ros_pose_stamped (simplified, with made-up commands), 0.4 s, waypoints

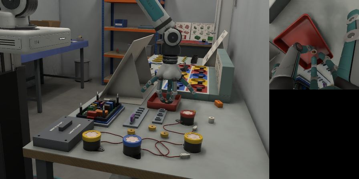R 634 142 837, 1 0 -100, 0 -100 0, 26, tips 0 -21 146, 112 -36 130, 13 17 147, -13 17 146, -112 -37 129. Base. Camera 761 -900 1168, -24 93 -28, 97 26 4
pose: {position: {x: 0.6339, y: 0.1423, z: 0.8366}, orientation: {x: 1.000, y: 0.000, z: 0.003, w: 0.002}}
gripper: {position: 0.0264}
thumb: {thumb_x: 0.0000, thumb_y: -0.0213, thumb_z: 0.1465}
index: {index_x: 0.1119, index_y: -0.0364, index_z: 0.1295}
middle: {middle_x: 0.0126, middle_y: 0.0170, middle_z: 0.1467}
ring: {ring_x: -0.0126, ring_y: 0.0169, ring_z: 0.1463}
little: {little_x: -0.1119, little_y: -0.0367, little_z: 0.1294}
base: {forward: 0.0000, left: 0.0000, turn_left: 0.000}

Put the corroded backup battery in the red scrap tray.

pose: {position: {x: 0.6223, y: 0.1082, z: 0.8866}, orientation: {x: 0.996, y: 0.086, z: 0.003, w: 0.002}}
gripper: {position: 0.0418}
thumb: {thumb_x: 0.0000, thumb_y: -0.0298, thumb_z: 0.1465}
index: {index_x: 0.1127, index_y: -0.0364, index_z: 0.1290}
middle: {middle_x: 0.0177, middle_y: 0.0244, middle_z: 0.1466}
ring: {ring_x: -0.0178, ring_y: 0.0242, ring_z: 0.1463}
little: {little_x: -0.1121, little_y: -0.0370, little_z: 0.1289}
base: {forward: 0.0001, left: 0.0001, turn_left: 0.000}
